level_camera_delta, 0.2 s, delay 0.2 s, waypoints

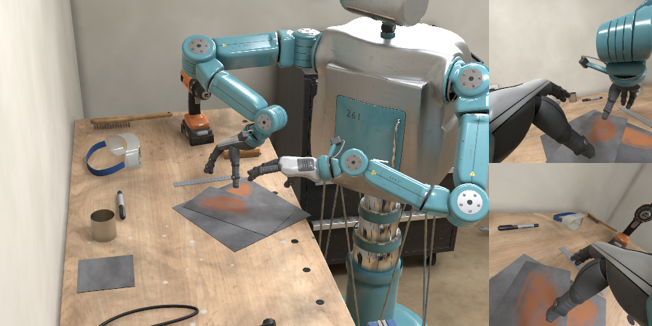R -66 967 1723, -26 93 -27, -66 3 75, 96, tips 15 -12 123, 21 106 124, 3 106 126. L 62 909 1603, -61 68 41, 79 48 39, 96, tips 15 12 123, 21 -106 124, 4 -106 125. Camera 1908, 0 47 88, 100 0 0

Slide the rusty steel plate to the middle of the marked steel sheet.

R479497560504535498500t500500500i500500500m500500500 L486529583530506486500t500500500i500501500m500501500
